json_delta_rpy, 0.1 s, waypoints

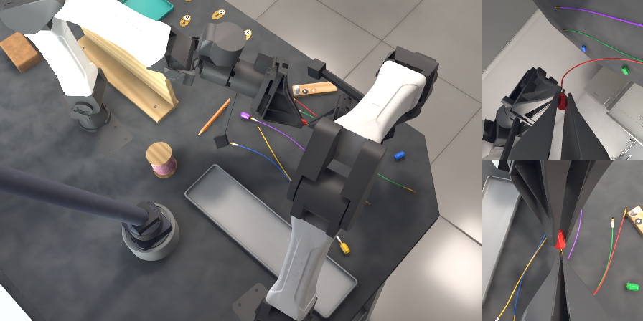R 341 -76 121, -33 48 -81, 84 55 -2, 2. L 322 -50 119, 52 -78 -34, 60 62 -51, 11. Camera -44 -473 1073, 22 40 -89, 77 -64 -9

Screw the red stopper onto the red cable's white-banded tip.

{"right": {"position": {"x": 0.6, "y": -0.3, "z": -0.7}, "rotation": {"roll": -0.2, "pitch": 0.3, "yaw": -0.1}, "grip": 0.00}, "left": {"position": {"x": 2.8, "y": 0.3, "z": -2.0}, "rotation": {"roll": 35.6, "pitch": -32.2, "yaw": -28.3}, "grip": 0.11}}
